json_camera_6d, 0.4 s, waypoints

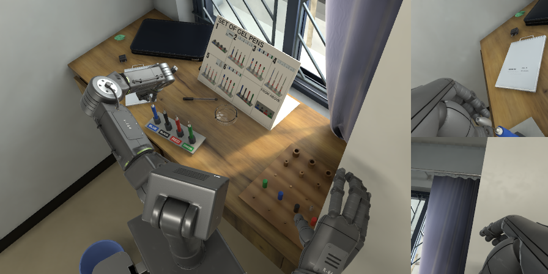R 166 89 564, 13 -50 85, 51 -70 -49, 81, tips 13 -10 103, 18 89 104, 3 90 105, -11 90 102, -24 88 86. L -210 -147 1496, 9 57 82, 89 33 -32, 8, tips 13 -28 104, 20 -49 105, 6 -49 105, -8 -34 55, -18 -33 49. Base. Camera 2165, -8 -57 -82
{"right": {"position": [0.166, 0.089, 0.564], "rotation": [-0.849, -0.501, -0.165, 0.511, -0.703, -0.494], "gripper": 0.081, "thumb": [0.013, -0.010, 0.103], "index": [0.018, 0.089, 0.104], "middle": [0.003, 0.090, 0.105], "ring": [-0.011, 0.090, 0.102], "little": [-0.024, 0.088, 0.086]}, "left": {"position": [-0.210, -0.147, 1.496], "rotation": [0.455, -0.753, 0.476, 0.886, 0.331, -0.324], "gripper": 0.008, "thumb": [0.013, -0.028, 0.104], "index": [0.020, -0.049, 0.105], "middle": [0.006, -0.049, 0.105], "ring": [-0.008, -0.034, 0.055], "little": [-0.018, -0.033, 0.049]}, "base": [0.000, 0.000, 0.000]}

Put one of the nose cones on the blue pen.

{"right": {"position": [0.166, 0.089, 0.563], "rotation": [-0.849, -0.502, -0.167, 0.512, -0.703, -0.494], "gripper": 0.081, "thumb": [0.013, -0.010, 0.103], "index": [0.018, 0.089, 0.104], "middle": [0.003, 0.090, 0.105], "ring": [-0.011, 0.090, 0.102], "little": [-0.024, 0.088, 0.086]}, "left": {"position": [-0.207, -0.133, 1.515], "rotation": [0.463, -0.749, 0.473, 0.883, 0.339, -0.325], "gripper": 0.005, "thumb": [0.013, -0.030, 0.104], "index": [0.020, -0.048, 0.105], "middle": [0.005, -0.048, 0.105], "ring": [-0.009, -0.033, 0.056], "little": [-0.017, -0.033, 0.049]}, "base": [0.000, 0.000, 0.000]}
